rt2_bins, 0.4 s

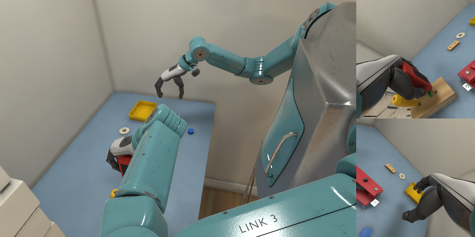R 499 -282 174, 0 0 -100, 99 13 0, 69, tips 15 4 124, 24 89 125, 6 89 125. L 485 112 185, 5 1 -100, -100 -5 -5, 36, tips 15 -18 124, 24 -69 125, 6 -69 125. Base. Camera 251 419 657, 23 -74 -63, -96 -29 0

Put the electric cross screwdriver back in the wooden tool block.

0 128 128 128 128 128 128 70 128 128 128 128 128 128 128 128 128 128 128 107 128 128 128 199 128 128 128 128 128 128 128 128 128 128 128 128
